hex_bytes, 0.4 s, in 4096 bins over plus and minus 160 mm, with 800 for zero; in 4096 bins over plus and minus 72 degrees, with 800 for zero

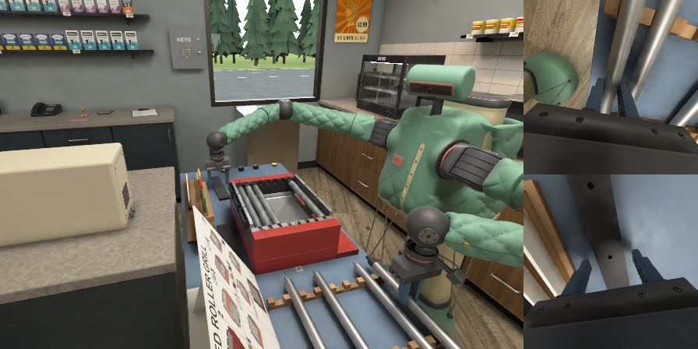R -206 580 1239, 0 100 -1, 94 0 34, 70. L 368 566 536, 0 100 0, -96 0 -28, 24. Base. Camera 613, 0 40 92, 100 0 0

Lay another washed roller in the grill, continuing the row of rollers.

7FF8037FC8008008005DA6878BF3957BA8037FFFFC8018007FF
